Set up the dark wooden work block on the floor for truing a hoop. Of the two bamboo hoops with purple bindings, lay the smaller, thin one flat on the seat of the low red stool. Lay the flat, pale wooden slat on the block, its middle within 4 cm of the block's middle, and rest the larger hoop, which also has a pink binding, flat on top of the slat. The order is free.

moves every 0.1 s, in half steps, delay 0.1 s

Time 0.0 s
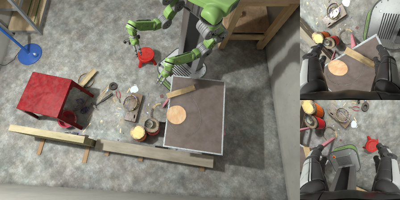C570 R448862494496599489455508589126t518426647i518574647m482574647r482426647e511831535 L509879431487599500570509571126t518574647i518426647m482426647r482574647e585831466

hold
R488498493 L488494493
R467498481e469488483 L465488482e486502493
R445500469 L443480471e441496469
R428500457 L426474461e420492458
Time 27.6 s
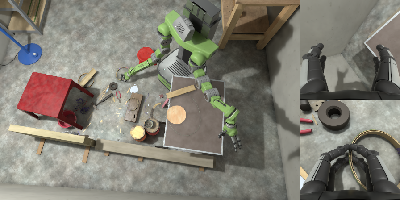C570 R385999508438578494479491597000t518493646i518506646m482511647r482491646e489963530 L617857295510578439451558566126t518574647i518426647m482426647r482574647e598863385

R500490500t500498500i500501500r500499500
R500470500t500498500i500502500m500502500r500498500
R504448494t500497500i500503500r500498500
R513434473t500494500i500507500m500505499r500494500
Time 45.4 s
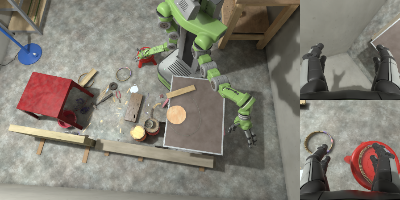C570 R436999561448579534553498585121t518432649i518569649m482569648r482431648e530907534 L617799295510578439451558566126t518574647i518426647m482426647r482574647e597806385

hold
hold
R475496489t500505500i500498500m500498500r500502500
R451492474500498500500t500512500i500492500m500492500r500508500
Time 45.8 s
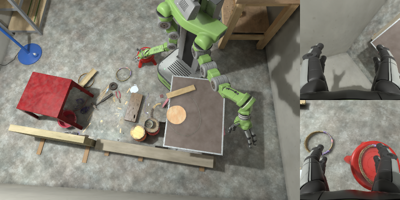C570 R436999561448579534553498585126t518426647i518574647m482574647r482426647e530907534 L617799295510578439451558566126t518574647i518426647m482426647r482574647e597806385

R432484457500494500500t500512500i500488500m500488500r500511500
R425476441500488500500t500509499i500489499m500489499r500511499
R430464423498476500500t500506499i500489499m500490499r500510499
R448456412498466498500t500505500i500489500m500489500r500511500
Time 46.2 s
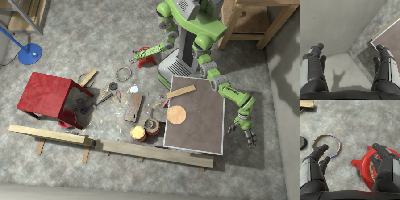C570 R422998552446578532549497587107t518439647i518562647m482562647r482437647e521908536 L617799295510578439451558566126t518574647i518426647m482426647r482574647e597806385

R460450406498460498500t500505500i500488500m500488500r500512500
R464450404498456500500t500506500i500487499m500487500r500512500
R464450406496454500500t500507500i500493499m500490498r500510498
R464448406496454500500t500508500i500494499m500495500r500505500
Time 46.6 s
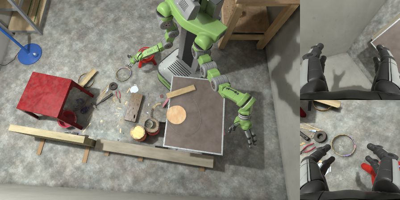C570 R413989534441579519527497596090t518445647i518551647m482551647r482449647e518907537 L617799295510578439451558566126t518574647i518426647m482426647r482574647e598806385

R464448404498456500500t500508500i500497499m500497498r500503498
R466450403498456498500t500502500i500493499m500494499r500506499
R464448404496454498500t500511500i500477496m500477496r500523496
R464448406496454500500t500501500i500501500m500501500r500499500
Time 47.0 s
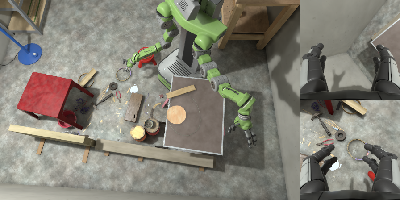C570 R404977510439579496490498599072t518454647i518542645m482542645r482458645e512906536 L617799295510578439451558566126t518574647i518426647m482426647r482574647e598806385

R464448406498454500500t500506500i500496500m500496500r500504500
R466446405498454500500t500498498i500512501m500512501r500488501
R478448411498456498500
R494450416496456498500
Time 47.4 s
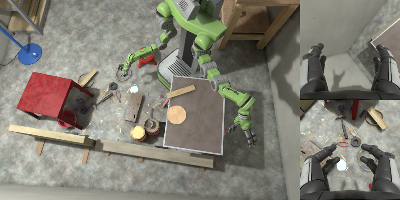C570 R396966488444579475458498591060t518459646i518536645m482536645r482464645e502904532 L617799295510578439451558566126t518574647i518426647m482426647r482574647e598806385

R514450421496454500500
R533450428496454500500r500499500
R551452434496454500500
R563454439496456498500
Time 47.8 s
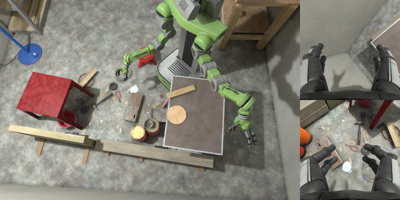C570 R399955470455578457430500572069t518457645i518542644m482542645r482458645e497902529 L617799295510578439451558566126t518574647i518426647m482426647r482574647e598806385

R569454441498456498500
R569456441498454500500
R571456441496454500500
R571456441496456498500
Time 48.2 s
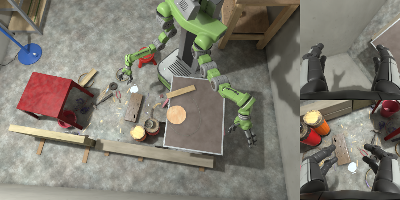C570 R414945455471578444411500545069t518457645i518542644m482542645r482458645e499900528 L617799295510578439451558565126t518574647i518426647m482426647r482574647e598806385

R571454441496456498500
R571452441496454498500
R571454439498454498500
R571454439498454498500e479488469
